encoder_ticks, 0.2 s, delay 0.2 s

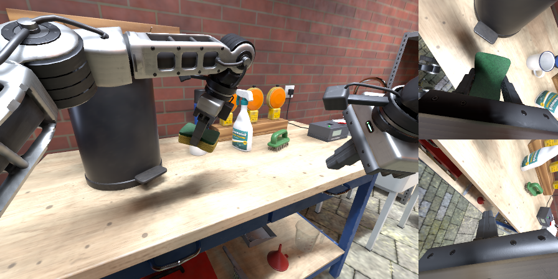R joints 146 34 -123 110 -73 51 -36, 481 -84 175, 55 26 -79, 78 17 60, 0. L joints 129 19 -116 69 -76 106 -46, 522 210 179, 10 43 -90, 99 6 14, 53. Torso joints 311. Camera 127 33 325, 88 33 -34, 35 -94 0
3707,2436,647,3295,1223,2629,1640,0,3512,2266,728,2838,1181,3252,1526,53,311

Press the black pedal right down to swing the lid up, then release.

3646,2359,665,3268,1199,2510,1849,0,3650,2260,687,2850,1071,3297,1362,52,311
